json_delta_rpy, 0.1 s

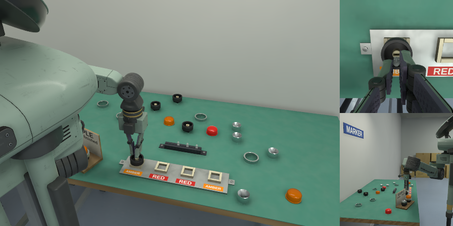R 517 -12 78, 0 0 -100, 26 -97 0, 8. Base. Camera -114 -499 716, 74 41 -52, 49 -87 1

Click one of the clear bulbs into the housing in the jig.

{"arm": {"position": {"x": 0.0, "y": 0.1, "z": -4.0}, "grip": 0.00}}
